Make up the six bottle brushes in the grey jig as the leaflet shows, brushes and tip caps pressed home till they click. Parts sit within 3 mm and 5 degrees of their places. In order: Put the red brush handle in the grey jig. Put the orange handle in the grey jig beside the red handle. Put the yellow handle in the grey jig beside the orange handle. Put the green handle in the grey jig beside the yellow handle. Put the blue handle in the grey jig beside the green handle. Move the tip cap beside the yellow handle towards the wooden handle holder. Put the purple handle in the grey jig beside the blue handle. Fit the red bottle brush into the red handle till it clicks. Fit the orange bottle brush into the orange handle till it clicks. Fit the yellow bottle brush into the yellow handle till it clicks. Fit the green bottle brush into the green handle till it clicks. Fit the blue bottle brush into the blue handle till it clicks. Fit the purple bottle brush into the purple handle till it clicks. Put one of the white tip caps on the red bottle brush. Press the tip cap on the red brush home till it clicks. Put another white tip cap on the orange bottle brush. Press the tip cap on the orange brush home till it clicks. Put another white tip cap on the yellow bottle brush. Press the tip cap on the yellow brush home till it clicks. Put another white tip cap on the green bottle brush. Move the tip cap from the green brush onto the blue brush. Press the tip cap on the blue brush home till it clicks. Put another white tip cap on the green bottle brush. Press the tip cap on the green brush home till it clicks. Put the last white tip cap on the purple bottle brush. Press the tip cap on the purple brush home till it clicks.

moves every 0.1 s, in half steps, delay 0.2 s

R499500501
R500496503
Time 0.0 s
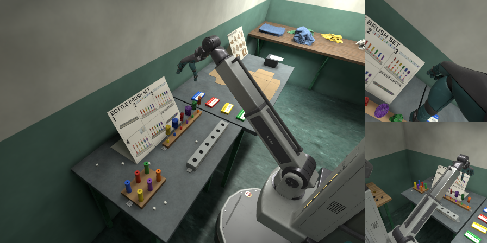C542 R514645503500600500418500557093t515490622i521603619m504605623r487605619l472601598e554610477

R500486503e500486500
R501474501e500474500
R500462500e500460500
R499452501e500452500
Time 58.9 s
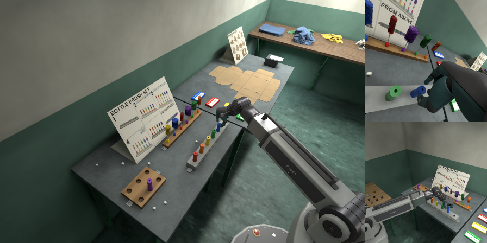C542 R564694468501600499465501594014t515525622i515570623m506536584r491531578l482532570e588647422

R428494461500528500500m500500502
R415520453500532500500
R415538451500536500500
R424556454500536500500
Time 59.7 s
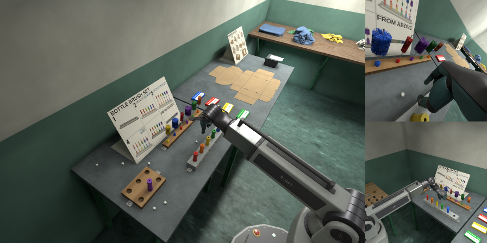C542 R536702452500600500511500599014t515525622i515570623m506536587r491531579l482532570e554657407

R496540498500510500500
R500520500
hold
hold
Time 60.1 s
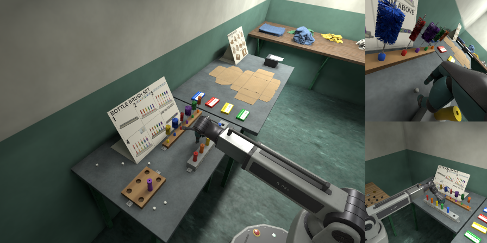C542 R534714450500600500522500598014t515525622i515570623m506536587r491531579l482532570e551665406

hold
hold
R496512501
R491524503
R491524503
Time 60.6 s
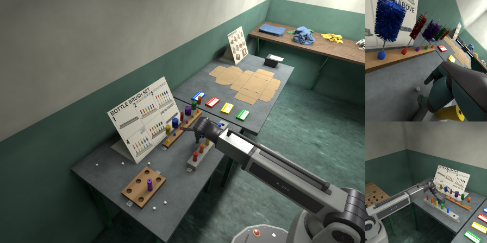C542 R534714450500600500521500598014t515525622i515570623m506536587r491531579l482532570e551666406

R493522501
R497518500
R499510501
hold
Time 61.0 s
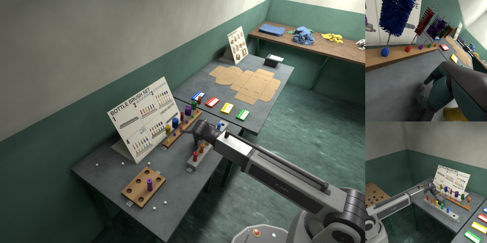C542 R532719450500600500521500598014t515525622i515570623m506536587r491531579l482532570e549670407

hold
R501502501
R501498501t501500501
hold
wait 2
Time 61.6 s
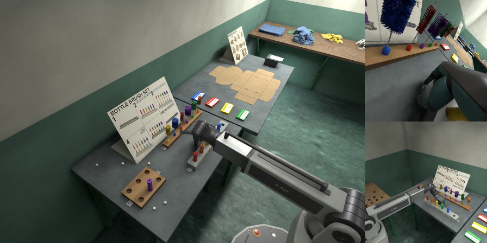C542 R532719450500600500521500598014t515525622i515570623m506536587r491531579l482532570e550669407

Rt500500499
R499498501
hold
R500500500
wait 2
Rt500501501i500498500
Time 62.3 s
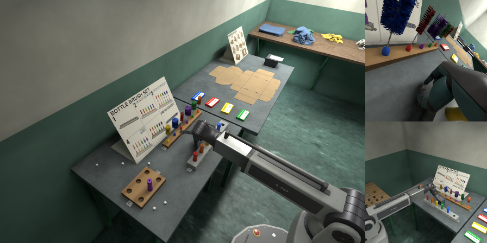C542 R532719450500600500521500598014t515525622i515570623m506536587r491531579l482532570e550669406

Rt500504500i500494499
hold
Rt500505500i501495500
Rt500504500i500500501
Rt500504500
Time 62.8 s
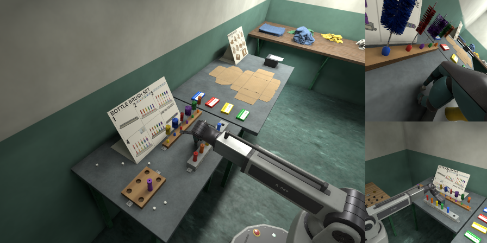C542 R532719450500600500521500598007t515528622i515564622m506536587r491531579l482532570e550669406

Rt500504500i500498500
Rt499504500i500495499
Rt500504500
Rt500504500i501496499
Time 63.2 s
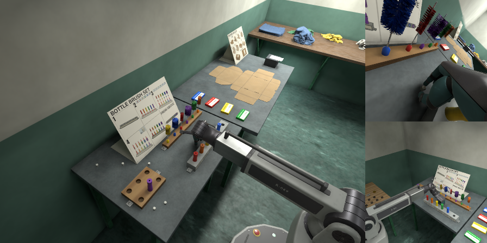C542 R532719450500600500521500598002t515533622i516563622m506536587r491531579l482532570e550669406

Rt500504500i500502500
Rt500499500i499505501
Rt500503499i499503501m500500499r500500498l500501500
Rt501507497i501496500m500498496r500499496l501500497
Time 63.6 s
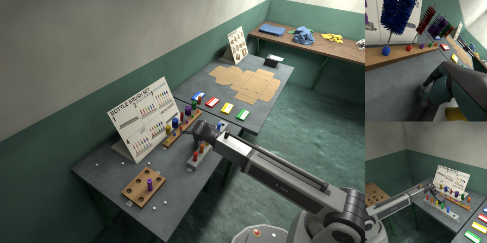C542 R532719450500600500521500598000t515536622i516563622m506536587r491531579l482532570e550669406

Rt501510496i501492498l502499496
Rt500498501i500501500m500500501r500500501l500500501
Rt500501500i500497499m500501502r500500501
Rt500505498i501492498m500500498r500499497l500501500
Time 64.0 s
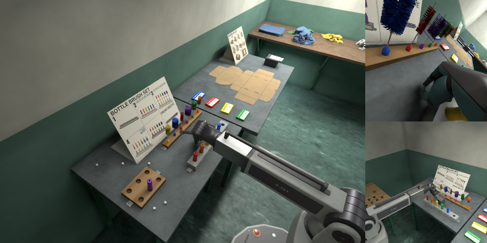C542 R532719450500600500521500598000t516539621i516563622m506535584r491531576l483531567e550669406

R499498501t500509497i501490498m501498496l502499496
R499482501t501508497i501492499l502500496
R497462497500498500500t501506498i501494499m500498496r500499496l502500496
R488444481500490500500t500503499i500497500m500498496r500499496l501499496
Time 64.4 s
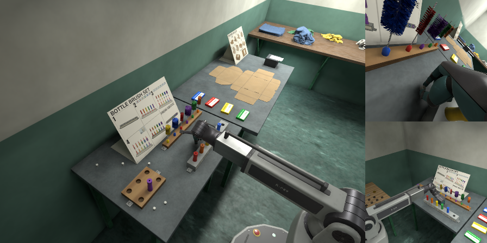C542 R532717450500600500521500598000t515539621i516561622m507534583r492530574l483531566e549668406

R477436464500482500500i500499500m500499496r500499496l500500497
R465444445499474499500t500504499m500499497r500500496l500500499
R457458431499470499500t501505498i501497499m500500497
R453468424499468501500t501506498i501495499m500500497r500500497l501500500
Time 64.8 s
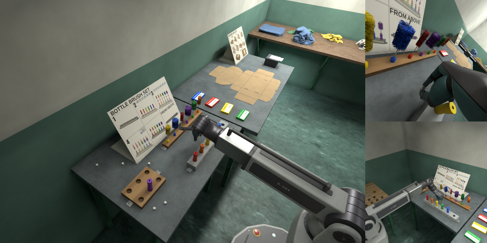C542 R528705442500600500509500600000t515538621i516562622m507533579r492529570l483531562e549657400

R451478422499466501500i501494499m500500497r500500497l501500499
R451486422499466501500t501507498i501493499m500499496r500500496l501500498
R453494421499466501500t501507497i501492498m500499496r500500496l501500498
R454508419499466501500m500500496r500500496l500500498
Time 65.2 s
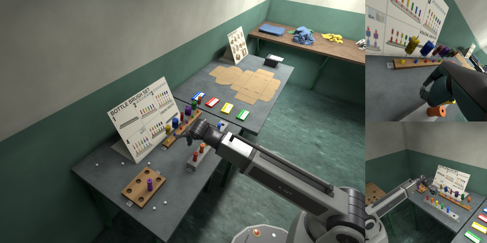C542 R517699425500600500483500599000t515539621i516562622m507533575r492529568l483531560e546653386

R457522422500466500500t501510497i501491498m500500497r500500496
R464548438499470501500l500500499
R473570457497474500500t501509497m500500498
R485572475497480500500
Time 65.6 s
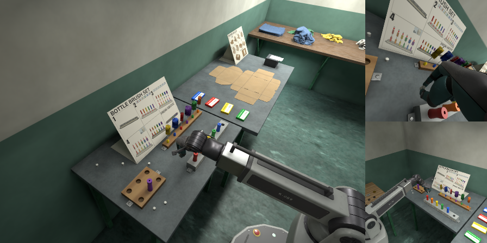C542 R507704408500600501460499591000t515539621i516561622m507533571r492529565l483531557e545657374

R495562491499486501500
R499546499499492501500
R500528500
R501514501t502509497i501494499
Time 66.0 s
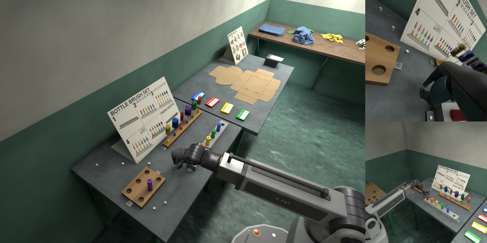C542 R505718405500600500449500586000t515539622i516560622m507533570r492529564l483531557e545668372

Rt501506498i500497499m500500502l501500502
Rt501504499i500498500m500500504r499500501l501500504
Rt501505498m500500506r499501503l501500505
Rm500501505
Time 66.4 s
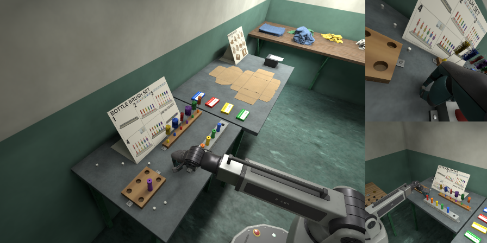C542 R505719404500600500449500586000t515539622i516561622m507533572r492529565l483531558e546669373

Rm500501504r500501502l500500504
Rt500502500i500498500m500500501r500500499l500500501
Rt500499500i500499500m500499497l500500498
Ri500501500m500499497r500499498
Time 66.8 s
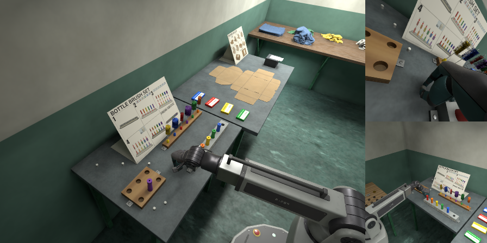C542 R506719404500600500449500586000t516539621i516562622m507533577r492530569l483531562e546669373

Rt500499500
Rt500499500i500501500
Rt500498500i500501500
Rt500494500i499505501l500500501
Rt500490500i499508500m500502505r500500503l500500502
